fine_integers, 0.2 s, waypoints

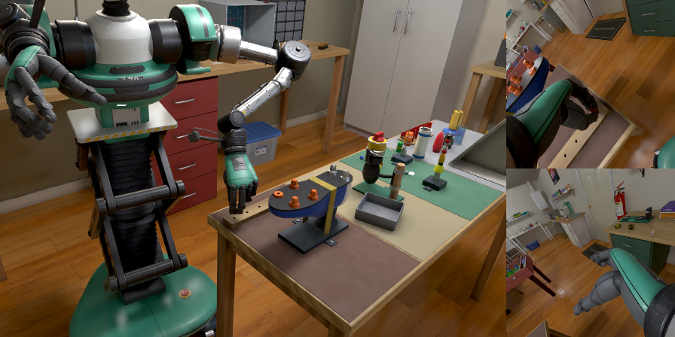R 527 -187 409, 63 56 -54, 70 -72 6, 96, tips 15 -12 123, 21 106 124, 4 106 125, -13 107 122, -28 104 102. L 386 166 47, -1 -1 -100, -98 21 1, 7, tips 16 -37 124, 23 -58 125, 6 -59 125, -10 -40 62, -21 -39 56. Base. Camera 1136 -254 614, -75 47 -46, 51 86 5
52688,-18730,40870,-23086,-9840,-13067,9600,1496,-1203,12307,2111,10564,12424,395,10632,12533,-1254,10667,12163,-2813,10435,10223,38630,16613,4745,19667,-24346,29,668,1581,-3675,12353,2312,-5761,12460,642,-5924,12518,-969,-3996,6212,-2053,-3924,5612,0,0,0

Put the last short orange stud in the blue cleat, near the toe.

52675,-18726,40876,-23105,-9828,-13048,9600,1492,-1201,12307,2112,10562,12425,393,10631,12533,-1256,10666,12164,-2815,10435,10224,38643,16611,5598,19597,-24419,-16,0,1605,-4450,12084,2267,-5346,12361,621,-5438,12275,-963,-4037,5795,-2054,-3939,5369,41,-36,1
